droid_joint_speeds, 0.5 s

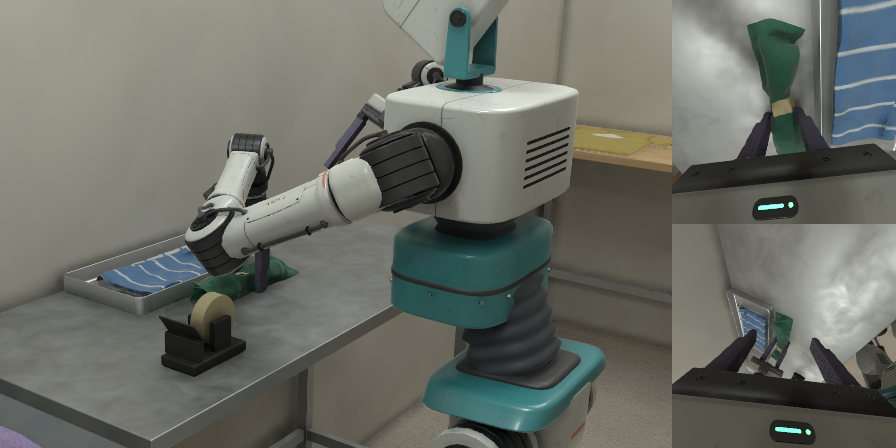R joints 27 54 0 127 -93 95 129, 423 -227 1004, 36 50 -79, -91 0 -42, 100. L joints 61 12 -62 86 -122 100 152, 490 11 838, 7 -11 -99, 100 0 7, 46. Torso joints 335. Base. Camera -570 1328 1446, 53 -80 -28, -83 -56 3

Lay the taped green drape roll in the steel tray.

[0.00, 0.00, 0.00, 0.00, 0.00, 0.00, 0.00, 0.22, 0.00, 0.00, 0.00, 0.00, 0.00, 0.00, 0.00, 0.72, 0.000, 0.000, 0.000, 0.000]
